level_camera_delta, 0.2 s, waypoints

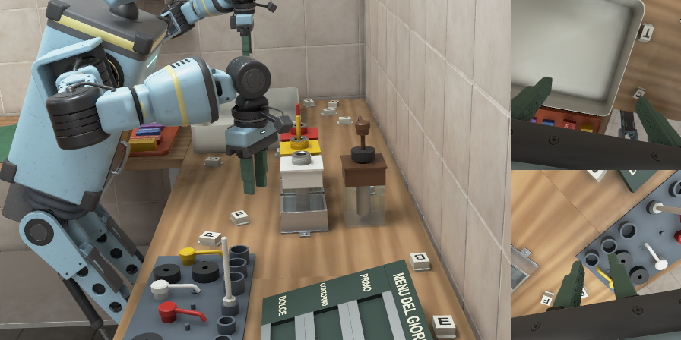R -29 482 1284, 0 100 0, -53 0 -85, 32. L -49 393 2197, 0 100 0, -4 0 -100, 110. Base. Camera 684, -2 33 94, 100 6 0

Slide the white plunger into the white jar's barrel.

R480500451500511500500 L500500500 B500500500
